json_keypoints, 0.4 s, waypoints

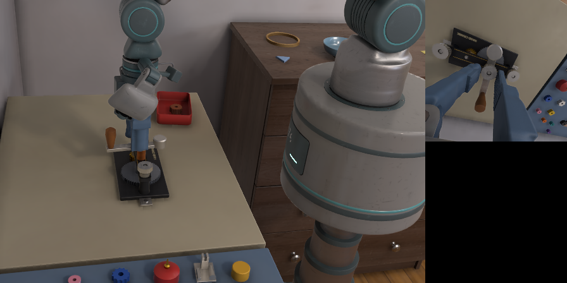R 512 111 96, -1 7 -100, -20 98 7, 31. Base. Camera 523 991 652, -15 -84 -52, -99 11 10
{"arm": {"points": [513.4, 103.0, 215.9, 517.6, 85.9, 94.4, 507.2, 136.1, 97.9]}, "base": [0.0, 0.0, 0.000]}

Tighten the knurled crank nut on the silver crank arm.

{"arm": {"points": [514.8, 101.4, 216.4, 517.2, 91.6, 95.5, 508.7, 127.2, 98.0]}, "base": [0.4, -0.1, 0.000]}
